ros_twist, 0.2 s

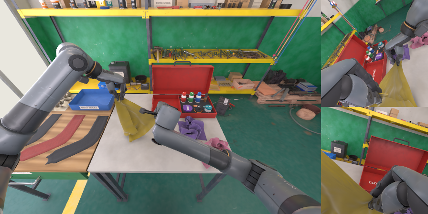R 566 24 1012, 25 33 -91, 95 -27 16, 0, tips 16 43 124, 24 51 125, 6 50 124, -14 43 57. L 564 184 1135, 1 1 -100, -54 84 0, 0, tips 16 -39 125, 24 -52 125, 6 -50 125, -14 -43 56. Base. Head 0 42. Camera 134 0 1462, 74 0 -67, 0 -100 0

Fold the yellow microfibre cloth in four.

right_twist: {linear: {x: -0.018, y: -0.020, z: 0.055}, angular: {x: -0.24, y: 0.12, z: 0.30}}
right_gripper: {position: 0.000}
right_thumb: {thumb_x: 0.000, thumb_y: 0.000, thumb_z: 0.000}
right_index: {index_x: 0.000, index_y: 0.000, index_z: 0.000}
right_middle: {middle_x: 0.000, middle_y: 0.000, middle_z: 0.000}
right_ring: {ring_x: 0.000, ring_y: 0.000, ring_z: 0.000}
left_twist: {linear: {x: -0.018, y: 0.023, z: -0.005}, angular: {x: 0.00, y: -0.01, z: -0.19}}
left_gripper: {position: 0.000}
left_thumb: {thumb_x: 0.000, thumb_y: 0.000, thumb_z: 0.000}
left_index: {index_x: 0.000, index_y: 0.000, index_z: 0.000}
left_middle: {middle_x: 0.000, middle_y: 0.000, middle_z: 0.000}
left_ring: {ring_x: 0.000, ring_y: 0.000, ring_z: 0.000}
cmd_vel: {linear: {x: 0.000, y: 0.000}, angular: {z: 0.00}}
head: {pan: 0.00, tilt: 0.00}
